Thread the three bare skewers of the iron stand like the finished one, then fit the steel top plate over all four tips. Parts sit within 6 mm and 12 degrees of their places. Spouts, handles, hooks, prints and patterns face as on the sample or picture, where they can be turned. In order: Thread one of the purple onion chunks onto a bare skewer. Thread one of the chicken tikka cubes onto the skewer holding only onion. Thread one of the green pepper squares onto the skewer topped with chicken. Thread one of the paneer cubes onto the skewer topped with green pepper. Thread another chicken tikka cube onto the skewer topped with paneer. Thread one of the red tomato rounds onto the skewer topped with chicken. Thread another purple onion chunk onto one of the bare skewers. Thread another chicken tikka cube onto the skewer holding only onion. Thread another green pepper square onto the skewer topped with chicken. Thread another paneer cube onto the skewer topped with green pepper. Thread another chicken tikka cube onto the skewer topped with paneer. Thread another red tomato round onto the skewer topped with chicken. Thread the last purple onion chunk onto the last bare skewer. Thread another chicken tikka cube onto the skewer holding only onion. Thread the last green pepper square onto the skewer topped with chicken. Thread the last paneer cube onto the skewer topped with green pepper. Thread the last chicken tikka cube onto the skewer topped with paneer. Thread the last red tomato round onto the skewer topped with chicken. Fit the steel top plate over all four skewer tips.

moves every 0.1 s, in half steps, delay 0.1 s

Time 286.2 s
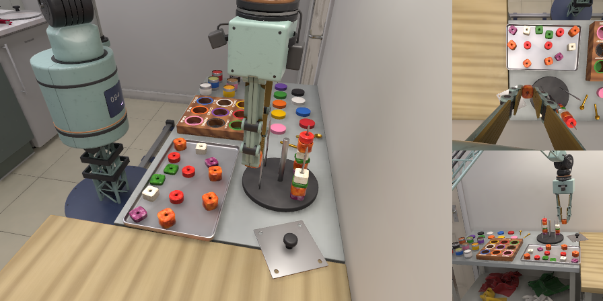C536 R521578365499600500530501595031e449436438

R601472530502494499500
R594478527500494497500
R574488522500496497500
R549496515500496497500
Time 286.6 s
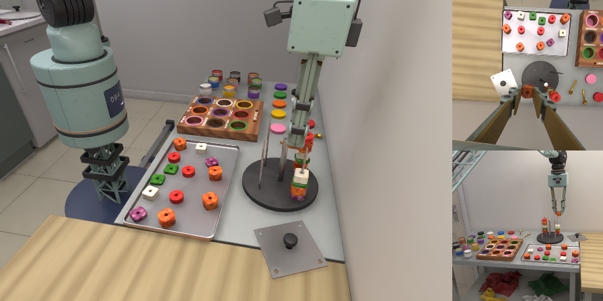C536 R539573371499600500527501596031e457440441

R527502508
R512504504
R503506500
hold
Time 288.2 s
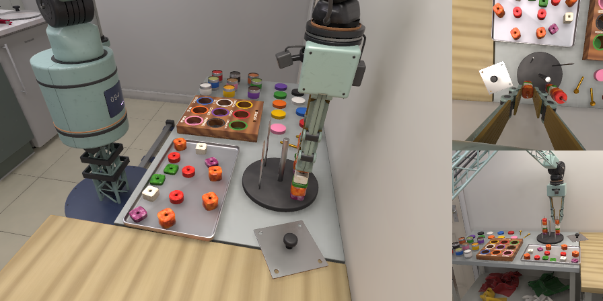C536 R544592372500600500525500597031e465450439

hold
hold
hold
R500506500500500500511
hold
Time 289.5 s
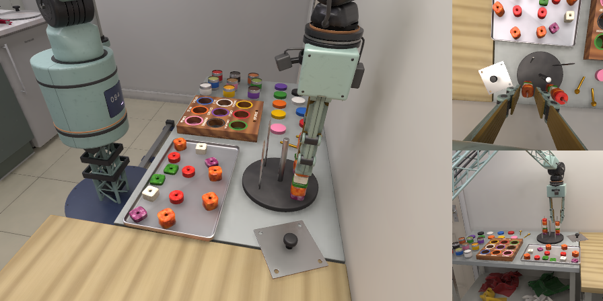C536 R544590373500600500525500597042e465450439

R480442507
R453464516
R427488524
R410502528
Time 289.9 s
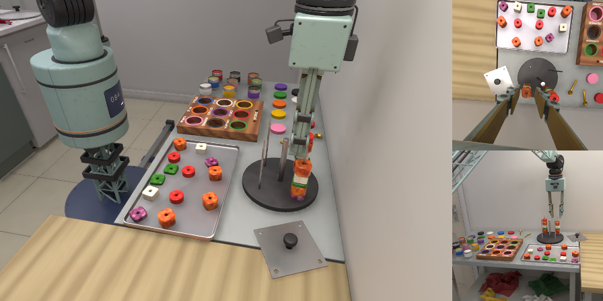C536 R535580375501600499525500597042e456438443

R405514532
R404522533
R402526531
R404530530
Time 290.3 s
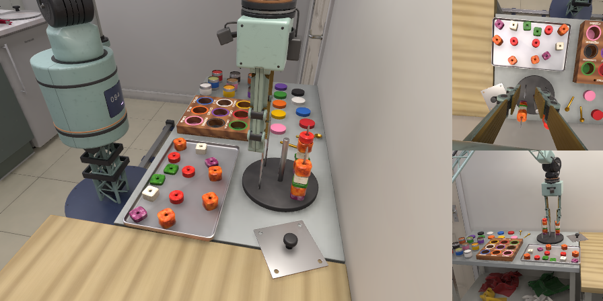C536 R517584381501600499525500597042e448429446

R407534531
R407536531
R410542531
R413546529
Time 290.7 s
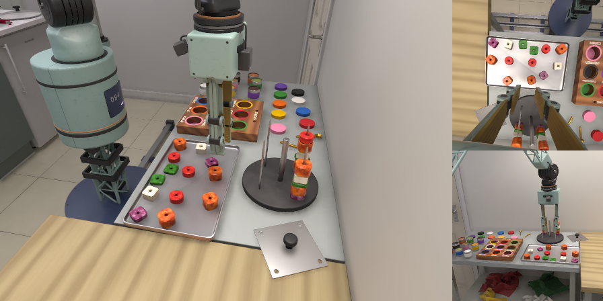C536 R494592389502600499525500597042e437422447

R419552527
R430556522
R450552515
R472542509
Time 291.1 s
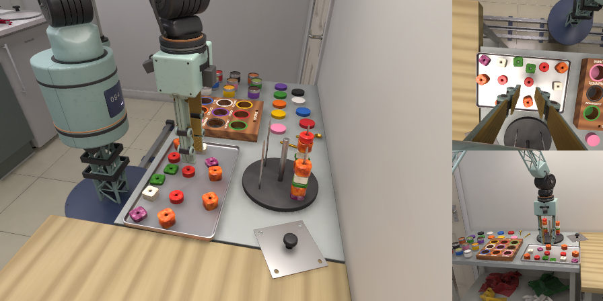C536 R479604393501600500525500597042e434422443

R487528506
R496516501
R500508500
hold
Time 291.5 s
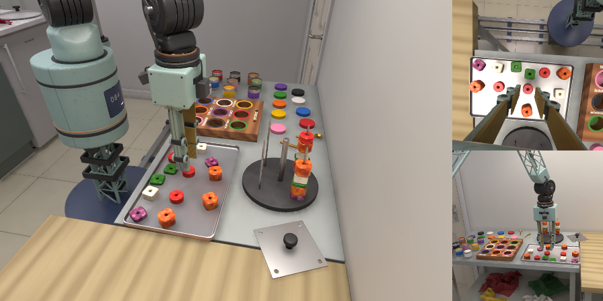C536 R477608394500600500525500597042e435424442

hold
hold
R500518500
R500534500
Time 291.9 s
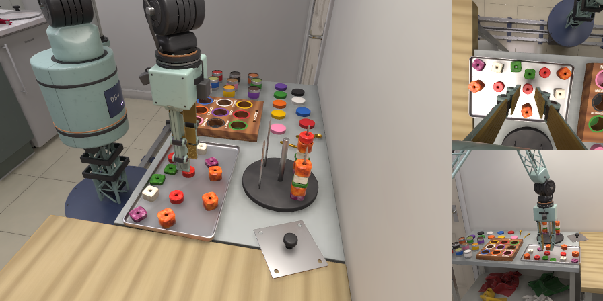C536 R478610394500600500525500597042e436425441

R500536500
R500522500
R500512500
hold
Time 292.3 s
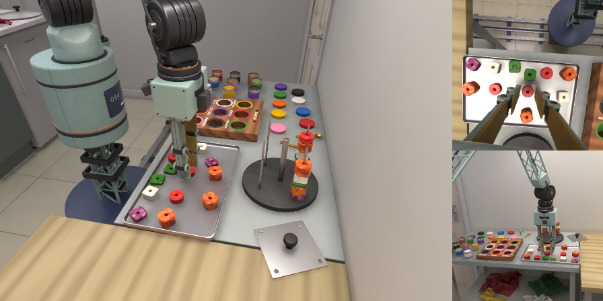C536 R478615394500600500525500597042e438428438

hold
R500500500500500500484
hold
R500500500
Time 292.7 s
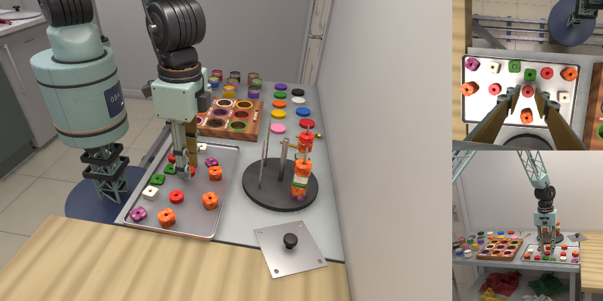C536 R478616394500600500525500597042e439429438

hold
hold
hold
hold
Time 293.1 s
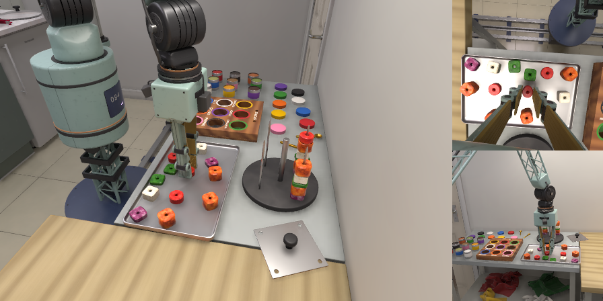C536 R478616394500600500525500597029e439429438

R500500500500500500496
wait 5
R500478500
R502456499
R514434495
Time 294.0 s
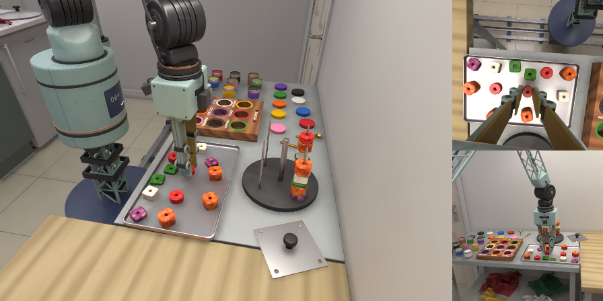C536 R478613394500600500525500597028e438428439

R534426489
R552422483
R569422476
R579426474
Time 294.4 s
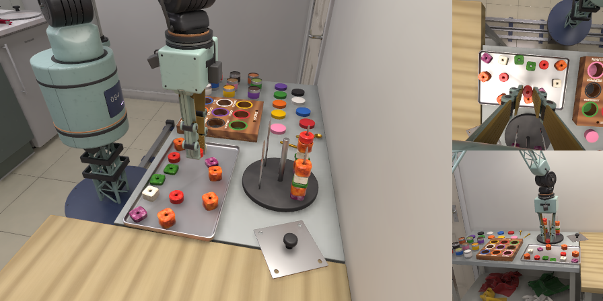C536 R486596391500600500525500597028e435421446

R584432473
R587438471
R590444469
R595450468
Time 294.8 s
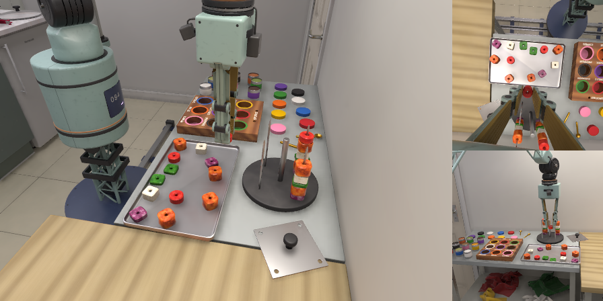C536 R504582386499600501525500597028e439421449

R598458469
R601466466
R602478465
R602490465
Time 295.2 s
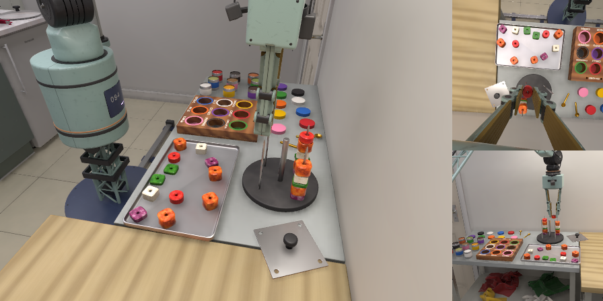C536 R524573379498600501525499597028e448429447

R595502468
R572512477
R547516484
R524514493
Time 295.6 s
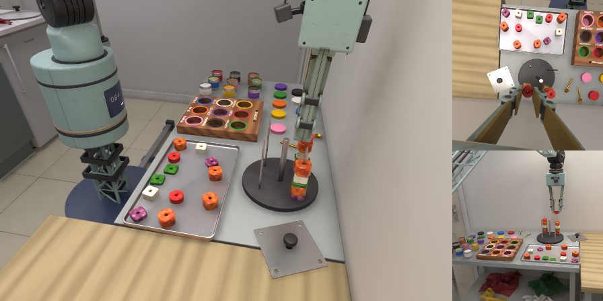C536 R543573373498600501525500597028e461443442

R512510496
hold
hold
hold
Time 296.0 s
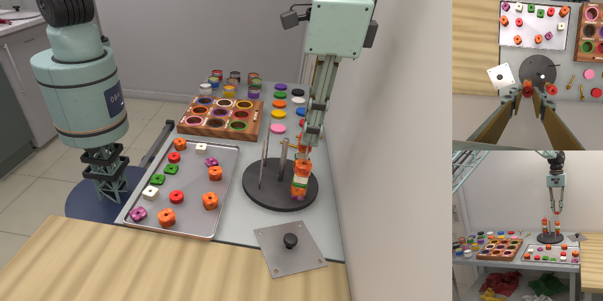C536 R544575373500600500525500597028e461444442

R499510498
R500522497
R502528499
R500530500
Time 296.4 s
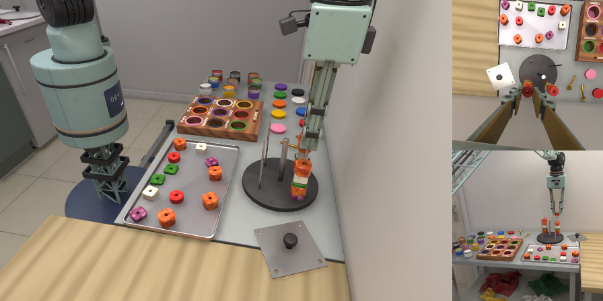C536 R544578372500600500525500597028e462444441

R500540500
R500552500499500498500
R500544500
R500526500
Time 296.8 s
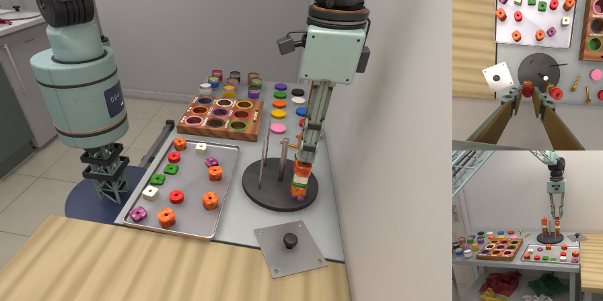C536 R544586372500600500525500597028e463447440

R500512500
hold
hold
hold
R502502499500500500513
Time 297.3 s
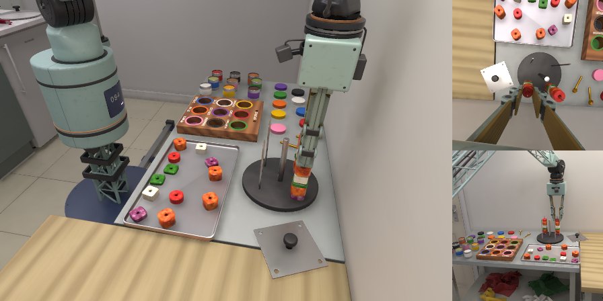C536 R544588372500600500525500597028e464448439

hold
hold
R500500500
hold
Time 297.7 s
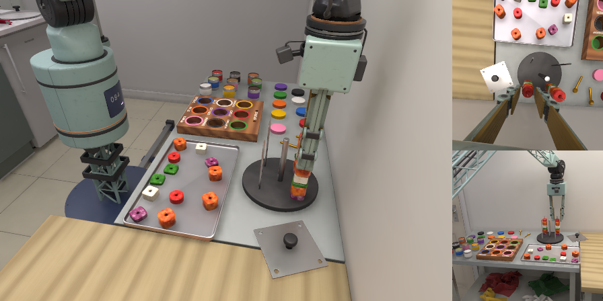C536 R544588372500600500525500597042e464449439

hold
R500490500
R500472500
R487456506500504500500
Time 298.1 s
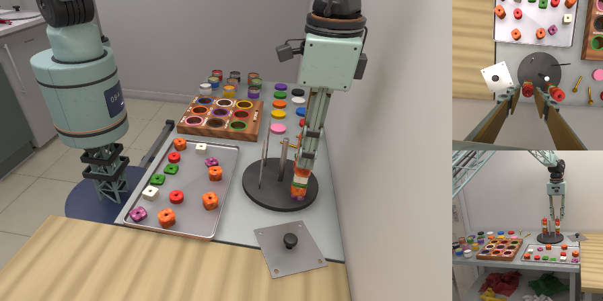C536 R544587372500600500525500597042e464448440

R469452519500510500500
R445456533500518500500
R427464546501526502500
R416480551501530502500
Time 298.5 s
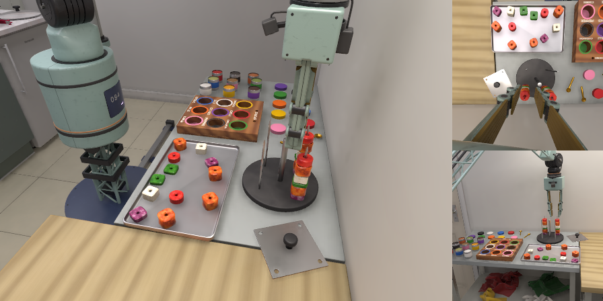C536 R534576379501600499538500593042e454434446

R411498554501530502500
R412516556502530503500
R416530554502530503500
R421542550502530503500
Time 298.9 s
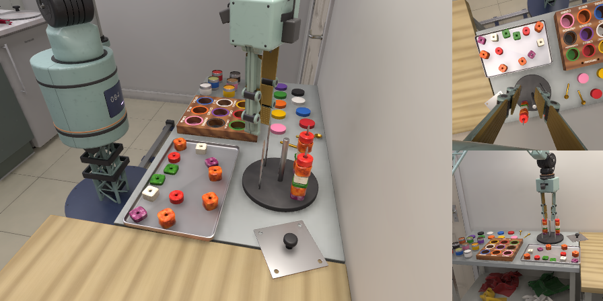C536 R515579390502600499558500582042e444422453

R424552548504530502500
R430562544505530504500
R436572537503532505500
R445576533502532503500
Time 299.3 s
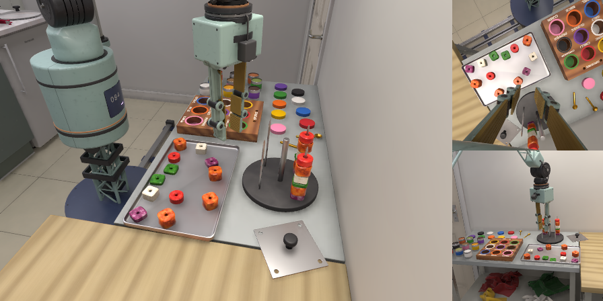C536 R500592400501600499575500566042e440420453

R456576528501530502500
R469566522501526502500
R484550511501520502500
R493530505501514502500
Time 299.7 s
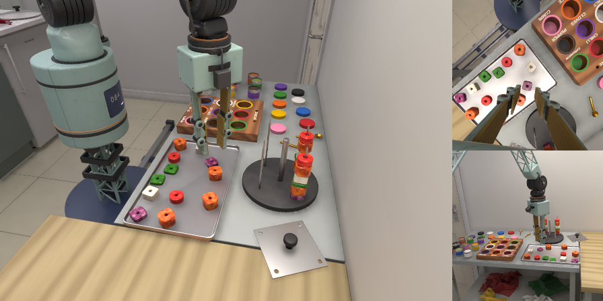C536 R493605404501600500586500551042e442423450

R498516501
R500508500500502500500
hold
hold
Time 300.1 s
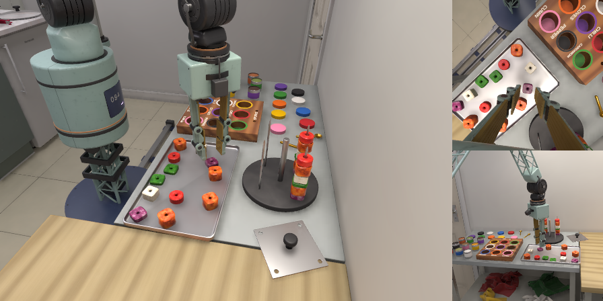C536 R492609404500600500588500547042e444425448

hold
R500520500
R498538501
R500540500
R498526501
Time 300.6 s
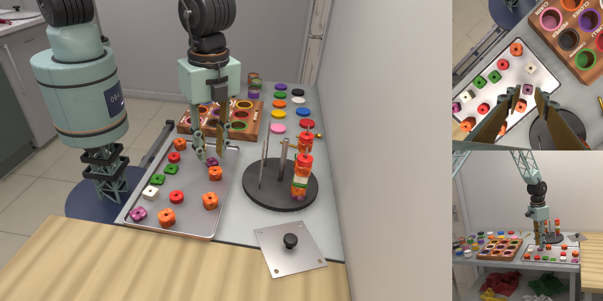C536 R492613404500600500588500547042e446428447

R500514500
hold
hold
R500500500500500500485
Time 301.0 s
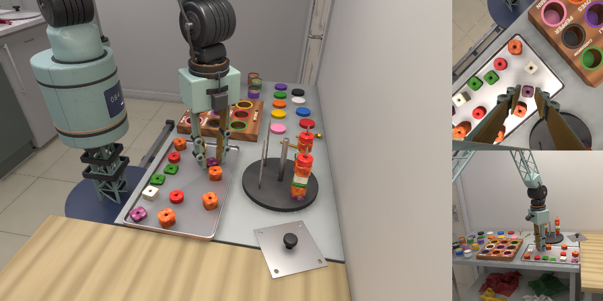C536 R492617404500600500588500547042e448430445

hold
hold
hold
hold
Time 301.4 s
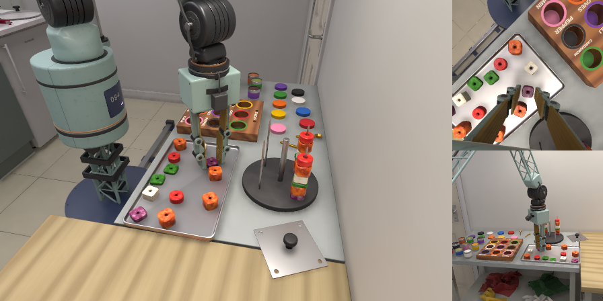C536 R492617404500600500588500547042e448430445

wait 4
R500500500500500500496
hold
hold
hold
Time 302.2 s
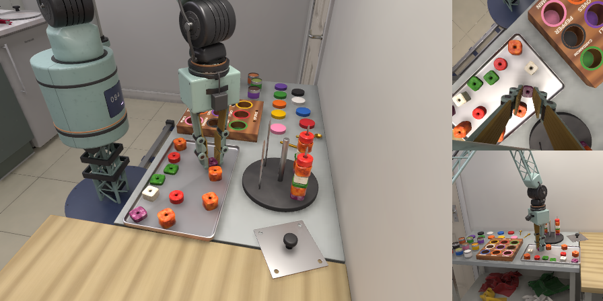C536 R492617404500600500588500547029e448430445

hold
R500484500
R500468500
R504444499500492500500
R513430498500482500500
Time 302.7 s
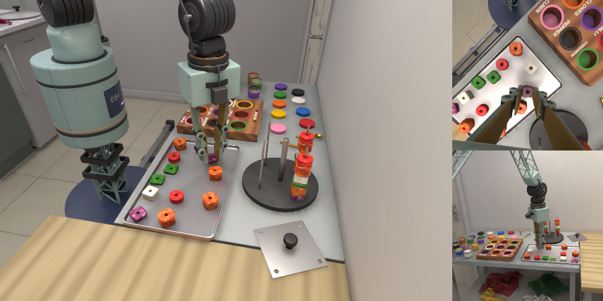C536 R492612404501600500588500548029e446428446

R526420499501474502500
R541422496501468502500
R551428493501466502500
R555432491501464502500
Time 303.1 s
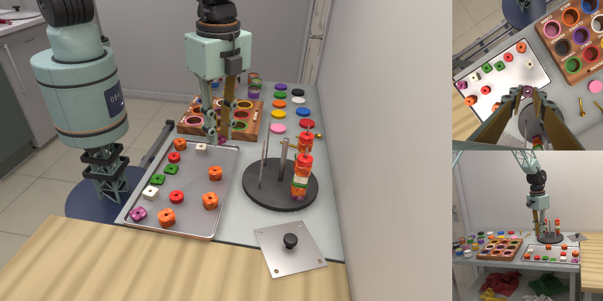C536 R499595404500600500576500565029e442421453

R562436491500464500500
R568440492500464500500
R572446491499464498500
R574454490500464497500
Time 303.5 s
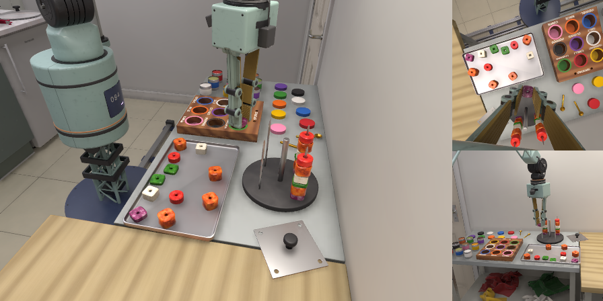C536 R512581402499600500556501583029e443419458

R566466490500466497500
R558480492500466497500
R543494495499470498500
R528504495499478498500
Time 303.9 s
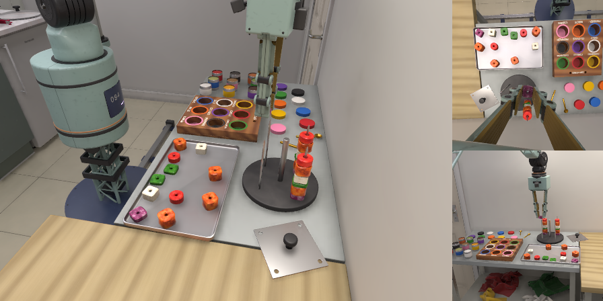C536 R525574400499600500533500594029e448422459

R513506498499488498500
R504504499
hold
R500502500
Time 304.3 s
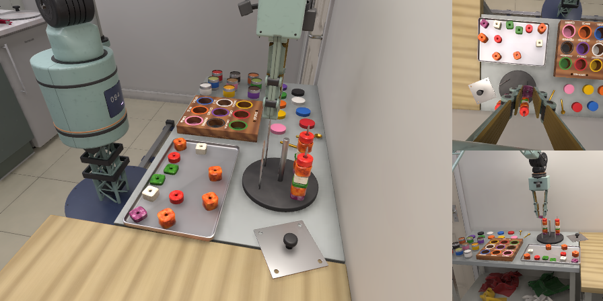C536 R528575400500600500526500597029e451424458

hold
hold
R502510499
R502518499
R502526499
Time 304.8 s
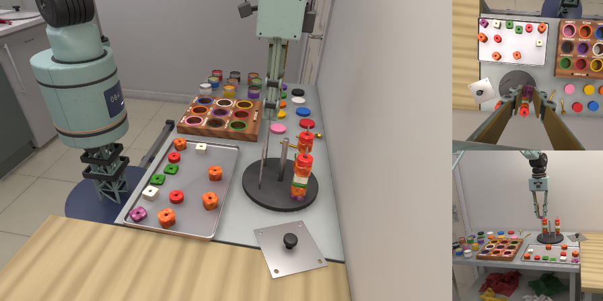C536 R528577400500600500526500597029e451424458

R500528500
R502544499
R502568499
R502586499
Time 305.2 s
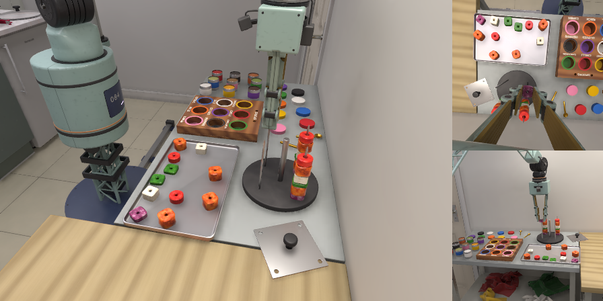C536 R528584400500600500526500597029e453427456

R500594500
R502596499
R502596499
R500584500
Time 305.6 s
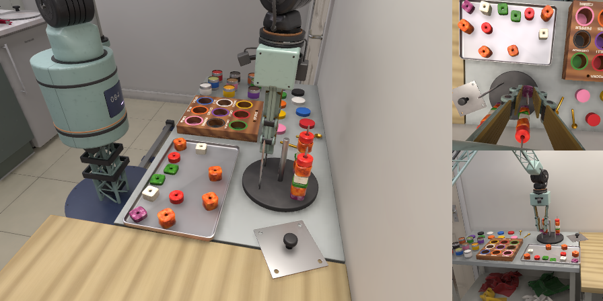C536 R528602400499600500526500597029e460435452

R500568500
R500544500
R502528499
hold
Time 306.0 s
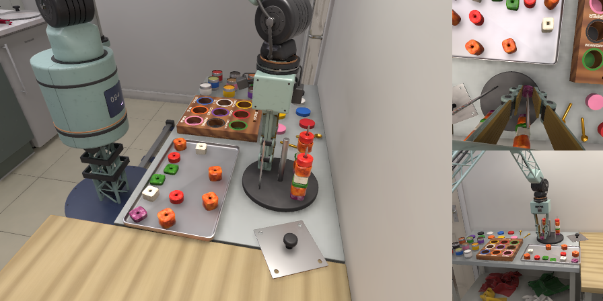C536 R528613400500600500526500597029e464442448

hold
R502510499500500500513
hold
hold
hold
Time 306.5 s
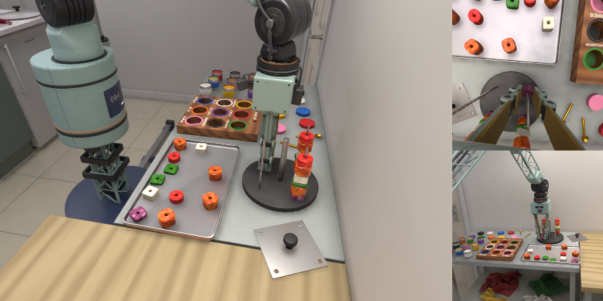C536 R529614400500600500526500597036e465443448

R498498501
R498482501
R500458500
R500428500
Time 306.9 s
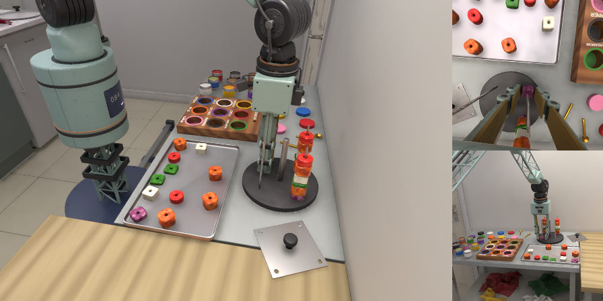C536 R528612400500600500526500597042e463440449

R500406500
R500398500
R499402498
R496420498501498502500
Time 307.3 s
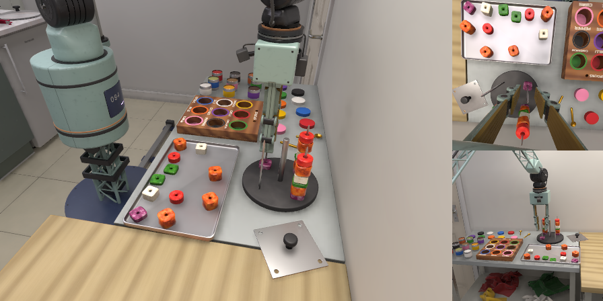C536 R528592400501600499526501597042e455430455

R488442496501494502500
R463476489501490502500
R434504482501486502500
R415526479502484499500
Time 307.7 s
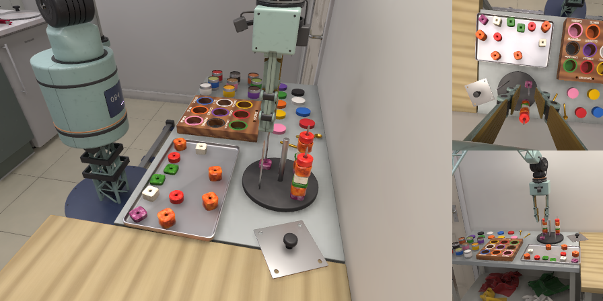C536 R525582399500600499522501598042e451425456

R411542477502484499500
R415556479501486502500
R423564480500486503500
R437570483500484503500
